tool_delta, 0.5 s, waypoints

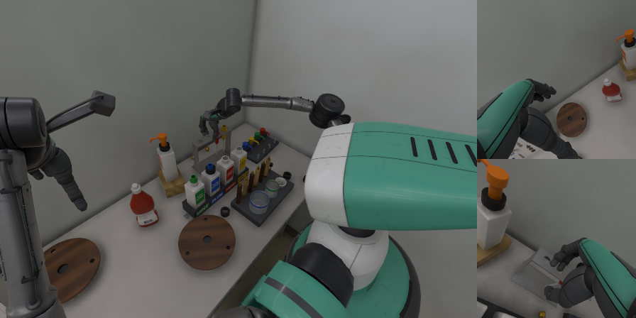R -81 559 721, 0 100 -1, -74 0 67, 34, tips 15 22 125, 23 71 126, 6 71 125, -10 40 66, -22 39 59. L -288 328 254, 1 100 1, 74 0 -67, 96, tips 15 12 123, 21 -106 124, 4 -106 125, -13 -107 122, -28 -104 102. Base. Camera 800, 5 69 72, 100 -7 0

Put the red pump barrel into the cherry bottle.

R414551511500499500500t500500500i500500500m500500500r500500500l501501499 L500500500 B500500500
